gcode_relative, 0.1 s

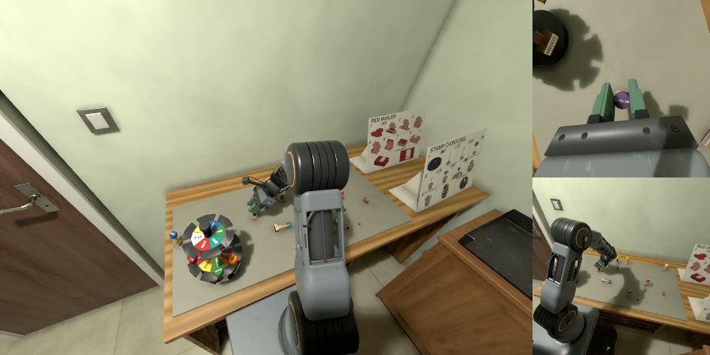R 489 10 82, 9 63 -77, 99 -14 0, 24. Base. Camera 18 136 674, 70 -27 -66, -37 -93 0

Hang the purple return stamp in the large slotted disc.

G91 G1 X-1.5 Y0.1 Z4.9 A0.0 B0.0 C0.3 S0.2
